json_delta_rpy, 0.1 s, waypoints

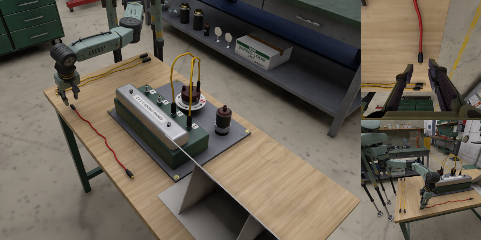R 786 -316 66, -25 -14 -96, 49 -87 0, 36. Base. Camera 1867 -32 864, -73 13 -67, 17 99 1

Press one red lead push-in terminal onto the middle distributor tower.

{"arm": {"position": {"x": 0.0, "y": 0.0, "z": -15.0}, "rotation": {"roll": 0.0, "pitch": -0.3, "yaw": 0.0}, "grip": 0.22}, "base": {"forward": 0.2, "left": -0.5, "turn_left": 0.0}}
